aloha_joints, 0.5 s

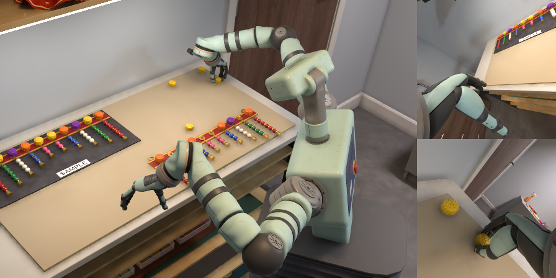R joints 123 82 -126 78 -126 114 -85, 524 -537 22, -1 0 -100, -51 -86 0, 22, tips 13 22 105, 18 56 105, 3 56 105. L joints 137 111 -95 123 115 -98 87, 476 373 182, 0 0 -100, -96 -29 0, 81, tips 13 10 103, 18 -89 104, 3 -90 105. Torso joints 132. Base. Camera 112 1371 1227, 17 -77 -61, -96 -28 9
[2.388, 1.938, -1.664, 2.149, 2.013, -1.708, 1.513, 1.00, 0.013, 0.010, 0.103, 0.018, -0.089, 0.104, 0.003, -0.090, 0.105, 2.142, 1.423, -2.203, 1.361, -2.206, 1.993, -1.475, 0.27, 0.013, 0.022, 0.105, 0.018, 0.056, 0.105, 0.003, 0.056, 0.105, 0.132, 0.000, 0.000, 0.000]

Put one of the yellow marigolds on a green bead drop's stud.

[2.388, 1.939, -1.663, 2.149, 2.013, -1.709, 1.513, 1.00, 0.013, 0.010, 0.103, 0.018, -0.089, 0.104, 0.003, -0.090, 0.105, 2.187, 1.430, -2.220, 1.370, -2.221, 2.030, -1.503, 0.09, 0.014, 0.033, 0.102, 0.017, 0.050, 0.103, 0.003, 0.052, 0.104, 0.132, 0.000, 0.000, 0.000]
